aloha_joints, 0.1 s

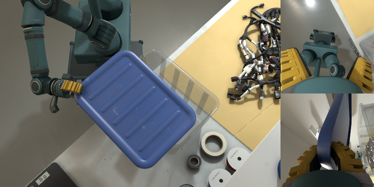R joints 24 -39 -73 118 80 79 -34, 36 -587 351, 90 -30 32, 32 -2 -95, 8. L joints -49 19 -2 73 -13 103 45, 392 -36 415, 0 0 -100, 0 -100 0, 87. Torso joints 13. Camera 275 -1086 1364, -2 43 -90, 100 0 -3
[-0.859, 0.330, -0.043, 1.269, -0.230, 1.797, 0.794, 1.00, 0.419, -0.675, -1.273, 2.058, 1.388, 1.385, -0.595, 0.10, 0.013]

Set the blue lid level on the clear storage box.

[-0.858, 0.330, -0.043, 1.269, -0.229, 1.797, 0.794, 1.00, 0.517, -0.685, -1.113, 2.217, 1.471, 1.315, -0.668, 0.00, 0.013]
